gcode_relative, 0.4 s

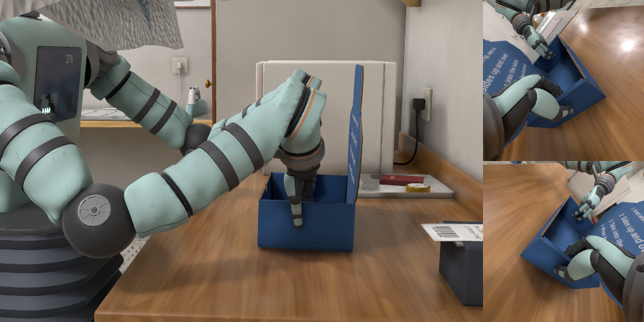R 525 -107 48, 1 1 -100, 17 99 1, 3, tips 13 31 103, 18 46 105, 6 49 105. L 523 112 49, 1 0 -100, -17 98 -1, 4, tips 11 -31 104, 18 -45 105, 1 -49 105. Base. Camera 546 -1027 298, -12 98 -17, 99 12 0

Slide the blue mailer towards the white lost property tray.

T1 G91 G1 X2.3 Y0.3 Z-1.3 A0.0 B0.1 C0.0 S0.0
T1 M100 (thumb) 1.3 -0.1 0.1
T2 G91 G1 X2.2 Y0.4 Z-1.3 A0.0 B0.1 C0.0 S0.0
M100 (base) -0.3 -0.1 0.0
